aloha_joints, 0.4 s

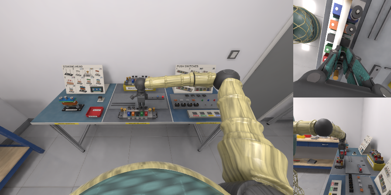R joints 94 37 77 110 -91 -79 -8, 688 -69 78, 2 0 -100, 99 -17 2, 18. Torso joints 685. Head -10 42. Camera 133 -15 682, 73 -13 -67, -17 -99 0
[1.648, 0.647, 1.344, 1.916, -1.589, -1.373, -0.139, 0.16, 0.685, -0.169, 0.733]

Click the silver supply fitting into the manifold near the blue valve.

[1.652, 0.648, 1.344, 1.916, -1.585, -1.375, -0.140, 0.29, 0.685, -0.169, 0.733]
